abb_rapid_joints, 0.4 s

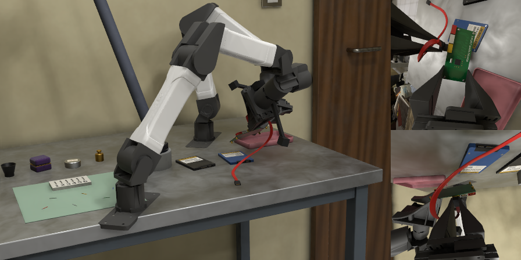R joints 52 38 70 64 34 -87, 253 134 87, -61 57 -55, -64 -76 -9, 13. L joints -7 -10 138 49 51 34, 252 196 69, 12 -62 -77, -61 57 -55, 49. Camera 544 -1372 457, -28 93 -24, 96 28 -4
T_ROB_R: MoveAbsJ [51.7,38.3,70.4,63.6,33.7,-87.0], vmax, fine, tool0;
T_ROB_R: g_MoveTo 12.9;
T_ROB_L: MoveAbsJ [-7.2,-10.2,138.3,48.6,50.8,34.2], vmax, fine, tool0;
T_ROB_L: g_MoveTo 49.1;

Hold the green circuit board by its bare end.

T_ROB_R: MoveAbsJ [52.0,37.2,72.7,60.5,33.8,-85.7], vmax, fine, tool0;
T_ROB_R: g_MoveTo 2.9;
T_ROB_L: MoveAbsJ [-7.3,-10.2,138.3,48.5,50.8,34.2], vmax, fine, tool0;
T_ROB_L: g_MoveTo 39.1;
